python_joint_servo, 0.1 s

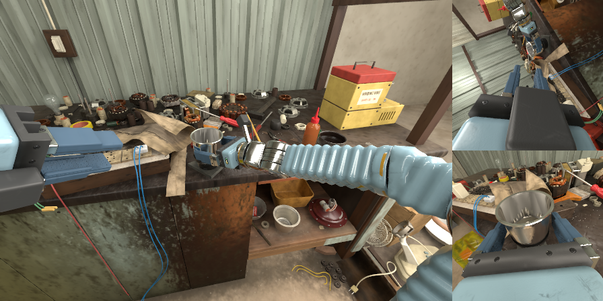R joints 18 3 33 121 108 15 43, 556 -62 84, 75 60 -27, 63 -78 2, 94. L joints -38 -34 6 110 -10 52 -120, 301 108 264, 68 -59 -43, 0 59 -80, 31. Torso joints 255. Camera 58 -16 416, 81 -15 -57, -18 -98 0
right.servo_j([0.315, 0.055, 0.570, 2.112, 1.877, 0.266, 0.759])
right.gripper.move(0.094)
left.servo_j([-0.662, -0.588, 0.102, 1.923, -0.170, 0.912, -2.092])
left.gripper.move(0.031)
torso.move(0.255)

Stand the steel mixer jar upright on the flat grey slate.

right.servo_j([0.347, -0.025, 0.546, 2.169, 1.786, 0.330, 0.860])
